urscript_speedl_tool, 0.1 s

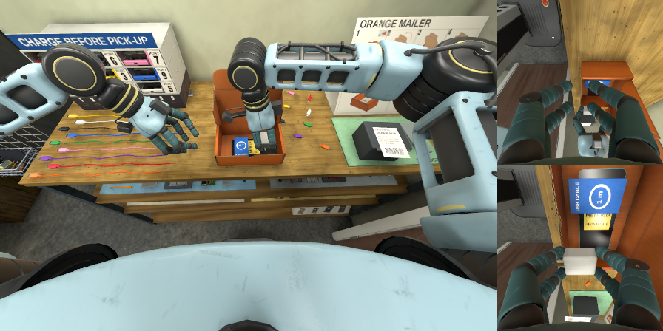R 52 396 307, 24 97 1, -5 1 100, 41, tips 19 -28 130, 19 28 131, -19 28 131, -19 -28 131. L -156 350 262, 50 86 2, -4 0 100, 22, tips 19 19 131, 19 -19 131, -19 -19 131, -19 19 131. Base. Camera 1351, 0 88 48, 100 0 0

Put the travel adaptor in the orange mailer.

speedl(in_tool([0.002, 0.015, 0.000, 0.00, 0.00, 0.00]), a=5) # right
rq_move(195) # right
set_thumb([0.000, 0.000, 0.000]) # right
set_index([0.000, 0.000, 0.000]) # right
set_middle([0.000, 0.000, 0.000]) # right
set_ring([0.000, 0.000, 0.000]) # right
speedl(in_tool([0.000, 0.000, 0.000, 0.00, 0.00, 0.00]), a=5) # left
rq_move(205) # left
set_thumb([0.000, 0.000, 0.000]) # left
set_index([0.000, 0.000, 0.000]) # left
set_middle([0.000, 0.000, 0.000]) # left
set_ring([0.000, 0.000, 0.000]) # left
set_base([0.000, 0.000, 0.00])
